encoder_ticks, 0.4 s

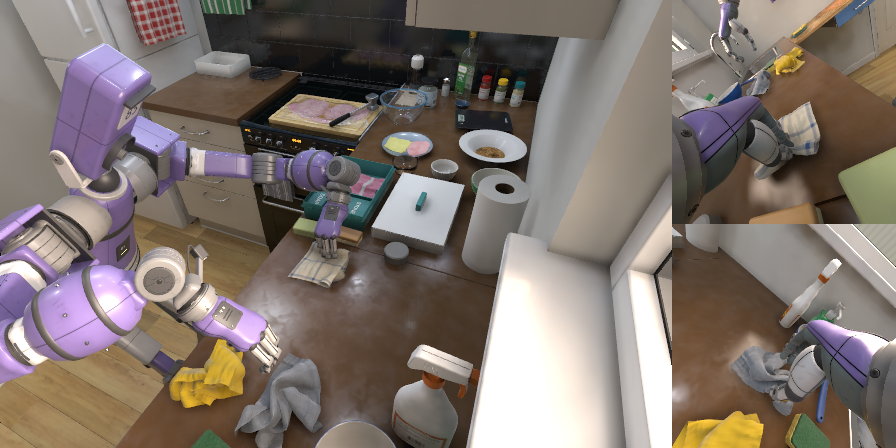R joints 143 57 -97 102 -102 73 -133, 581 -240 142, 0 0 -100, 100 0 0, 46, tips 15 16 124, 21 78 126, 4 77 125, -12 78 121. L joints 98 32 -45 66 100 -90 -64, 591 130 25, 1 -16 -99, 3 99 -16, 0, tips 13 -37 124, 21 -49 125, 3 -48 126, -13 -47 121. Torso joints 369. Base. Camera 854 -534 754, -25 71 -66, 96 29 -5
3678,2693,948,3206,888,2884,540,46,15,16,124,21,78,126,4,77,125,-12,78,121,3162,2408,1534,2797,3187,1026,1320,0,13,-37,124,21,-49,125,3,-48,126,-13,-47,121,369,0,0,2048

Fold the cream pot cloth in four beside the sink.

3678,2693,948,3206,888,2884,540,46,15,16,124,21,78,125,4,77,125,-12,78,121,3162,2408,1533,2797,3186,1026,1320,46,15,-14,124,21,-76,126,4,-78,126,-13,-78,122,369,0,0,2048
